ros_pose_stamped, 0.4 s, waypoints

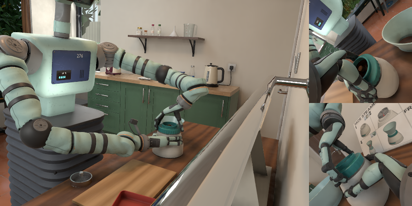R 479 161 71, -15 98 -12, 99 15 0, 81, tips 14 -13 102, 19 94 101, 4 99 99. L 479 169 104, 0 0 -100, 94 35 0, 81, tips 13 14 102, 19 -91 103, 3 -86 105. Base. Camera 919 -658 417, -52 83 -22, 84 54 6
right_pose: {position: {x: 0.4790, y: 0.1606, z: 0.0711}, orientation: {x: -0.486, y: -0.567, z: -0.432, w: 0.506}}
right_gripper: {position: 0.0806}
right_thumb: {thumb_x: 0.0138, thumb_y: -0.0130, thumb_z: 0.1018}
right_index: {index_x: 0.0191, index_y: 0.0943, index_z: 0.1012}
right_middle: {middle_x: 0.0044, middle_y: 0.0991, middle_z: 0.0989}
left_pose: {position: {x: 0.4791, y: 0.1691, z: 0.1042}, orientation: {x: -0.569, y: -0.823, z: -0.001, w: 0.001}}
left_gripper: {position: 0.0806}
left_thumb: {thumb_x: 0.0131, thumb_y: 0.0138, thumb_z: 0.1020}
left_index: {index_x: 0.0186, index_y: -0.0911, index_z: 0.1033}
left_middle: {middle_x: 0.0033, middle_y: -0.0865, middle_z: 0.1051}
base: {forward: 0.0000, left: 0.0000, turn_left: 0.000}

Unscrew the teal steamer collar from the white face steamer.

right_pose: {position: {x: 0.4792, y: 0.1627, z: 0.0711}, orientation: {x: -0.487, y: -0.570, z: -0.430, w: 0.504}}
right_thumb: {thumb_x: 0.0122, thumb_y: 0.0260, thumb_z: 0.1038}
right_index: {index_x: 0.0173, index_y: 0.0693, index_z: 0.1062}
right_middle: {middle_x: 0.0049, middle_y: 0.0872, middle_z: 0.1020}
left_pose: {position: {x: 0.4797, y: 0.1678, z: 0.1049}, orientation: {x: -0.331, y: -0.944, z: -0.001, w: 0.003}}
left_gripper: {position: 0.0697}
left_thumb: {thumb_x: 0.0138, thumb_y: -0.0335, thumb_z: 0.1034}
left_index: {index_x: 0.0166, index_y: -0.0622, index_z: 0.1076}
left_middle: {middle_x: 0.0037, middle_y: -0.0706, middle_z: 0.1053}
base: {forward: 0.0000, left: 0.0001, turn_left: -0.001}
